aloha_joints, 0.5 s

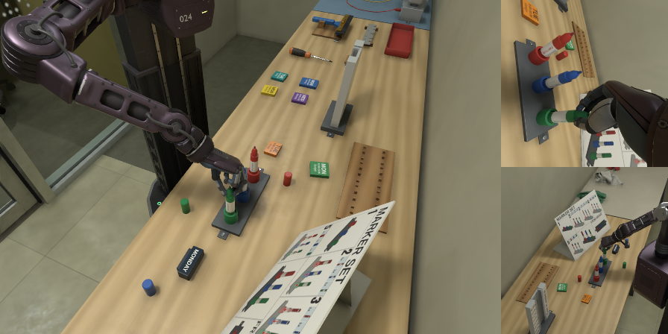R joints 88 60 -122 105 45 -20 12, 510 -216 126, 32 -18 -93, 53 85 2, 9, tips 13 28 104, 20 49 105, 5 50 105, -8 35 47, -18 35 42. Torso joints 728. Base. Camera 872 -503 695, -49 48 -73, 68 73 2
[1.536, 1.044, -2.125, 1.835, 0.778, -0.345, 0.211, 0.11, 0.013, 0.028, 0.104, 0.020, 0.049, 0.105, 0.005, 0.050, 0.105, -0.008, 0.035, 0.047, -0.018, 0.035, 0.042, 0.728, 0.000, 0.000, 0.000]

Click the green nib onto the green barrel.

[1.536, 1.045, -2.122, 1.840, 0.775, -0.350, 0.213, 0.00, 0.014, 0.040, 0.100, 0.019, 0.042, 0.103, 0.005, 0.045, 0.103, -0.009, 0.036, 0.046, -0.018, 0.035, 0.042, 0.728, 0.000, 0.000, 0.000]
